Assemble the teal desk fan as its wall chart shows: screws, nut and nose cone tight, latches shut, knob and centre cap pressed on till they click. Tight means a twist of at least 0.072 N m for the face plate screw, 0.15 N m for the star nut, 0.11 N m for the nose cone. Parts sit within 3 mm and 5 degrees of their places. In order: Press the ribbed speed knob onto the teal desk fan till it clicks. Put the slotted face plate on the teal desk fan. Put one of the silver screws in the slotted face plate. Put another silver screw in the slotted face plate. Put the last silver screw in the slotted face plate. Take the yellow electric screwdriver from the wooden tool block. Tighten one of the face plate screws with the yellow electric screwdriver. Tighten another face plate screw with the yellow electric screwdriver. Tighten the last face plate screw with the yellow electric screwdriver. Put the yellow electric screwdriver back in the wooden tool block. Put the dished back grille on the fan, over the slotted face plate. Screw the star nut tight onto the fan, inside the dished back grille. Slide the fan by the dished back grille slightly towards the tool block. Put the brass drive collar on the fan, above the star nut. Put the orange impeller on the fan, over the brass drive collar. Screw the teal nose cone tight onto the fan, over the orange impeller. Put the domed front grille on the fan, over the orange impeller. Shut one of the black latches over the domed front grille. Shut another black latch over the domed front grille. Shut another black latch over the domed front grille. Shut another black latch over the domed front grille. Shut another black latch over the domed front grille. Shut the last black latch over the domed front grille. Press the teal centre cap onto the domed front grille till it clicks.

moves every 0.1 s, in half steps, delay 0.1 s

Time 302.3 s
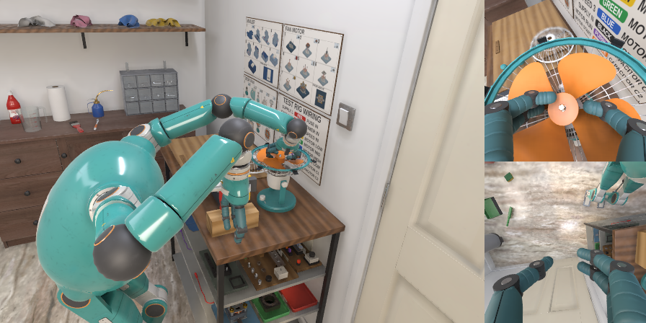C526 R499622407500600500472500596036t500473645i512526647m488526646e452597361 L544649567488578561598518497047t500533630i512475630m488463637e484595562

L500492500t500499499i500495501m500505494
L500478500t500499500i500499500m500501501
L500462500t500496500i500503499m500503502
L500450500t500500501i500501500m500501500
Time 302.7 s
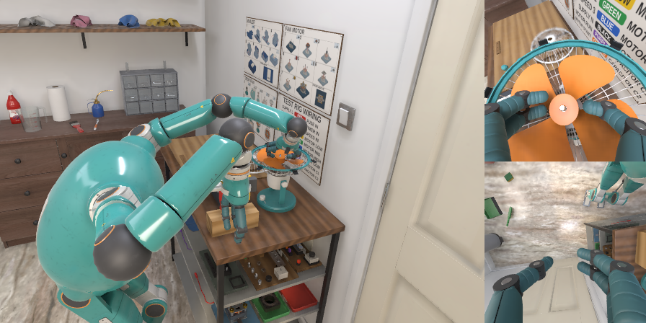C526 R499622407500600500472500596036t500473645i512526647m488526646e452597361 L544646567488578561598518497047t500532630i512470630m488467633e484593562

L498456499t500496498i500503499m500506495
L500478500t500502500i500498501m500501497
Lm500499498
L500500500i500497501
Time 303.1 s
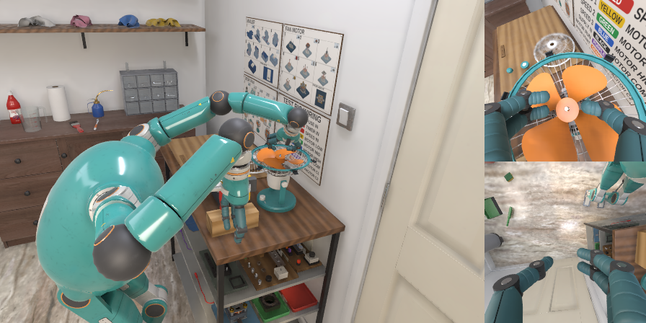C526 R499622407500600500472500596036t500473645i512526647m488526646e452597361 L544639567488578561598518497042t500530629i512471630m488471631e483591561

Lt500501500
Lt500502502i500497502m500498502
Lt500510510i500489510m500489510
Lt500525516i500474516m500474516
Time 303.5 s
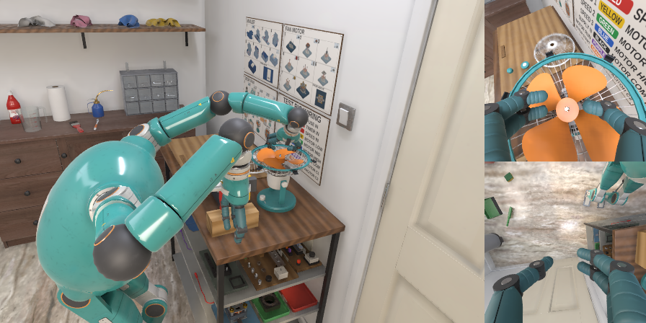C526 R499622407500600500472500596036t500473645i512526647m488526646e452597361 L544639567488578561598518497052t500535633i512466634m488466634e483591561

Lt500532514i500468514m500468514
Lt500531506i500473507m500473507
Lt500520500
Li500490499m500490499
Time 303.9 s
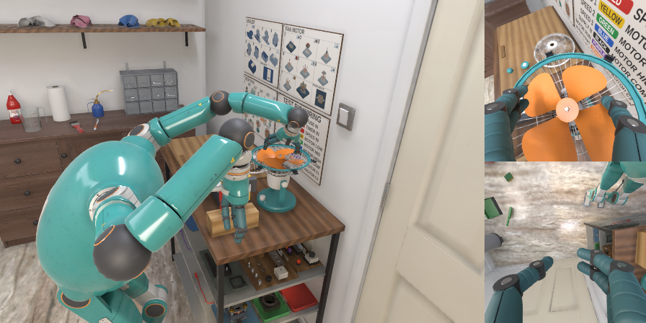C526 R499622407500600500472500596036t500473645i512526647m488526646e452597361 L544639567488578561598518497123t500571646i512432648m488431647e483591561

Lt500504499
hold
L494488504t500489500i500509500m500509500
L483466511t500487500i500512500m500512500
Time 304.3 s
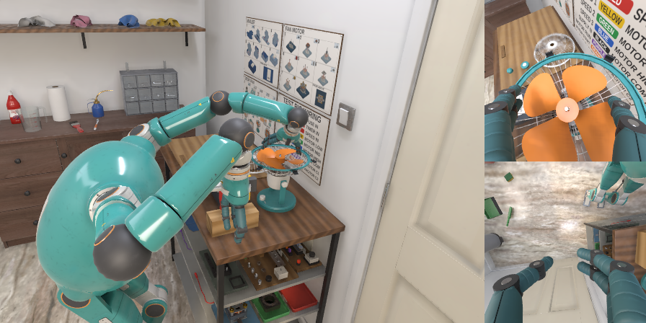C526 R500622407500600500472500596036t500473645i512526647m488526646e452597361 L544638567488578561598518497126t500573646i512428647m488428647e482591561

L458458525494498500500t500488500i500511500m500512500
L431472540488498498500t500492499i500510499m500511499
L411488554484498496500t500494500i500511500m500511500e424454610
L406496556482498497500t500495500i500511500m500511500e415466609
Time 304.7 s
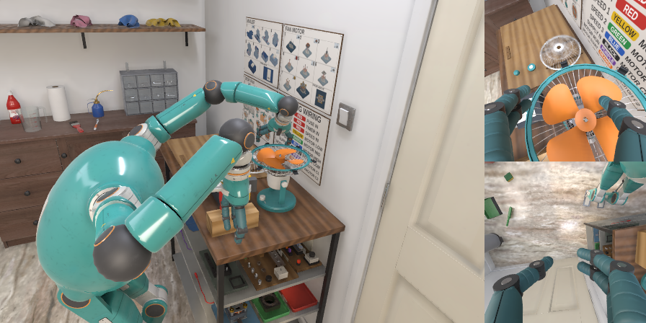C526 R499622407500600500472500596036t500473645i512526647m488526646e452598361 L531632575489582556599516496098t500558646i512444647m488444647e471582577

L404500555482498497500t500495500i500512500m500512500
L404502555482498497500t500493500i500511500m500512500
L404508555480498497500t500492500i500511500m500512500
L406516554482498497500t500492500i500512500m500512500
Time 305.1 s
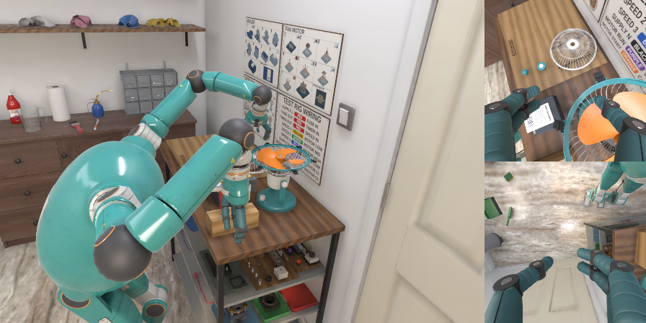C526 R499622407500600500472500596036t500473645i512526647m488526646e452598361 L510633587492590544599512495077t500551646i512457647m488458647e451581600

L411528554482498497500t500492500i500512500m500511500
L414542551481496499500t500491500i500505500m500505500
L419556548481496499500t500491500i500505500m500505500
L425566544482498497500t500489500
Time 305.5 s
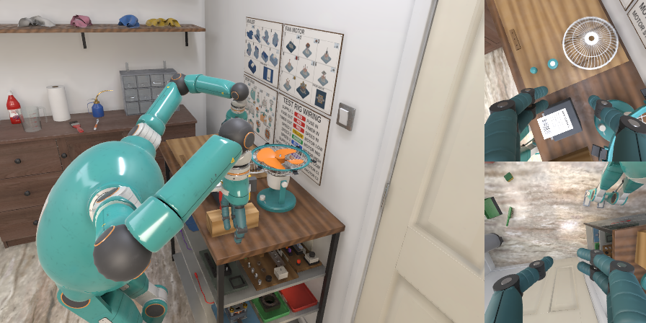C526 R499622407500600500472500596036t500473645i512526647m488526646e452598361 L492641598493595531600509495058t500541646i512466647m488467647e431592617

L428570543482498495500t500498499i500504499m500504499
L429572541484498498500t500489498i500511498m500510498
L429572541484498498500t500498500i500501500m500501500
L428572543482498497500t500488498i500507499m500506499
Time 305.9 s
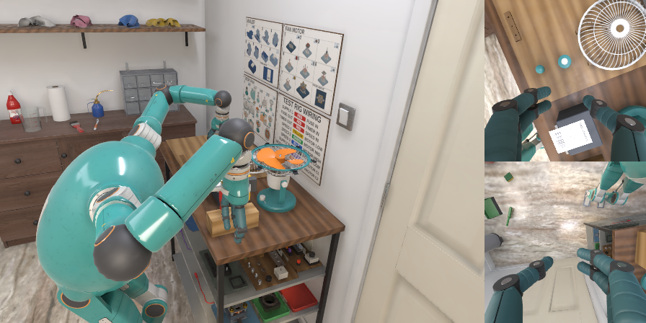C526 R499622407500600500472500596036t500473645i512526647m488526646e452598361 L476657606496598519600505496041t500532645i512474646m488474646e411607625

L428572543482498495500t500500501i500495501m500495501e394564502
L429574541482498495500e394558492
L434572537484500496500i500495501e408550484
L443568532486500497500e424530480
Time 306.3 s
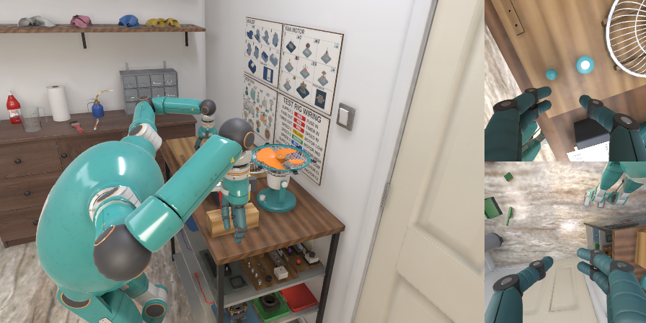C526 R499622407500600500472500596036t500473645i512526647m488526646e452598361 L461673615499600506600501496044t500531646i512470647m488470646e389620624

L457562524488498498500e445510481
L475556516e470498489
L488542508498500499500e487494495
hold
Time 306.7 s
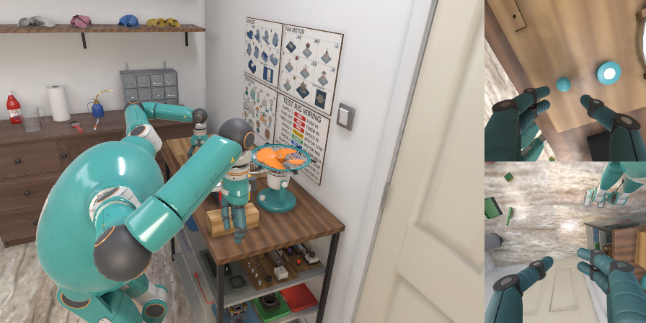C526 R499621407500600500472500596036t500473645i512526647m488526646e452598361 L455684618500600500600500497045t500532646i512469647m488469646e381621621

L498504499
L500500500
hold
L499512502
